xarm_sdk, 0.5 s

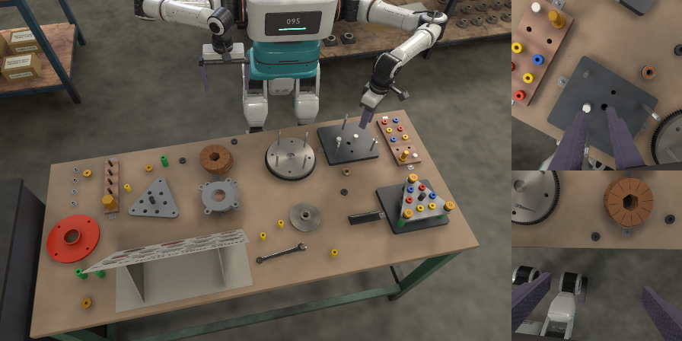R 362 -252 240, 0 0 -100, 0 -100 0, 128. L 482 236 153, 0 -1 -100, 73 -69 1, 28. Base. Camera 1304 -212 1157, -54 4 -84, 6 100 0
right.set_servo_cartesian([361.8, -252.0, 239.9, -179.9, 0.0, -0.1])
right.set_gripper_position(850)
left.set_servo_cartesian([481.6, 236.4, 153.5, 179.6, 0.3, 46.5])
left.set_gripper_position(189)
base.move(0.0, 0.0, 0.0)

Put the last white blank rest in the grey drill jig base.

right.set_servo_cartesian([361.9, -251.9, 239.9, -180.0, 0.0, -0.1])
left.set_servo_cartesian([524.7, 356.1, 153.0, 180.1, -0.2, 48.0])
